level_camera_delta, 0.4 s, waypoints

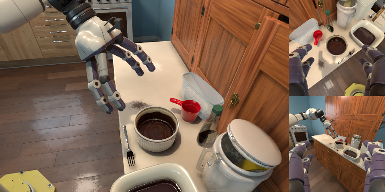R -387 293 -4, 62 11 78, 78 -11 -61, 202, tips 29 -117 235, 29 116 235, -29 116 235, -29 -116 235. L -42 402 497, 55 79 -27, -43 0 -90, 194, tips 30 110 234, 29 -110 235, -29 -109 234, -29 109 234. Camera 631, 1 67 74, 100 -1 0

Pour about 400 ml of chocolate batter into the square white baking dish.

R500500500 L500498500501500500499t500500500i500500500m500500500r500500500
